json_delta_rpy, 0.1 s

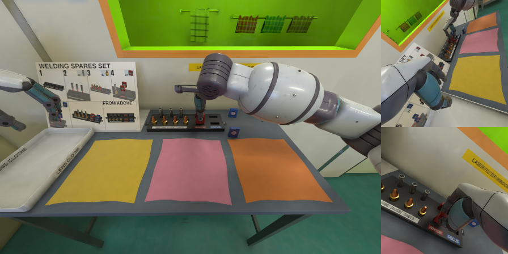R 752 -42 75, 9 0 -100, 100 0 9, 9, tips 22 41 153, 29 70 155, 5 71 154. L 567 447 182, 0 0 -100, -66 75 0, 50, tips 21 -23 153, 30 -93 155, 5 -93 154. Base. Head 0 40. Camera 274 0 401, 77 0 -64, 0 -100 0

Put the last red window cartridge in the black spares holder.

{"right": {"position": {"x": 0.0, "y": 0.1, "z": -1.4}, "grip": 0.00}}
